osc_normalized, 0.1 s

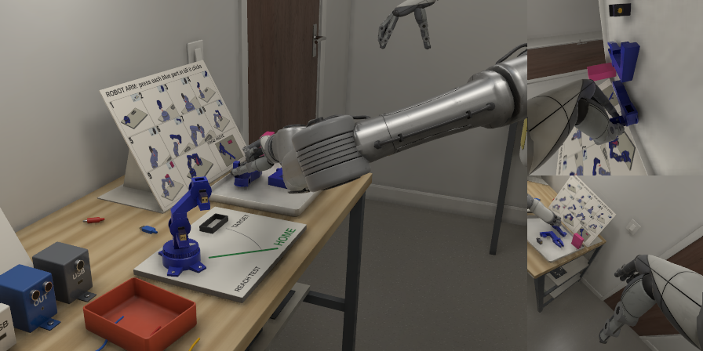R 499 -361 301, 0 0 -100, 96 29 0, 104, tips 9 -10 133, 25 112 135, 6 113 135, -11 113 131. L 743 150 49, 85 18 -50, -21 98 0, 3, tips 16 -36 133, 17 -62 135, 7 -48 69, -11 -45 61. Camera 52 1268 545, 45 -81 -36, -87 -48 0

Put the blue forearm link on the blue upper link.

[0.000, 0.000, 0.000, 0.000, 0.000, 0.000, -1.00, 0.000, 0.000, 0.000, 0.000, 0.000, 0.000, 0.000, 0.000, 0.000, 0.000, 0.000, 0.000, 0.002, -0.001, 0.086, 0.000, 0.000, 0.000, 1.00, 0.000, 0.000, 0.000, 0.000, 0.000, 0.000, 0.000, 0.000, 0.000, 0.000, 0.000, 0.000]
